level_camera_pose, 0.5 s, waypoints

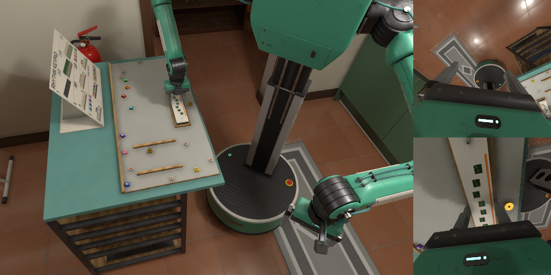R -81 1022 1048, -1 100 -1, 96 1 27, 56. L 313 760 296, 1 100 0, -87 0 48, 110. Base. Camera 1063, 5 78 63, 100 -6 0
R480756512499600499596501527056 L578690324501600500413500548110 B500500500

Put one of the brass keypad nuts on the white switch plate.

R480756512499600500596501527066
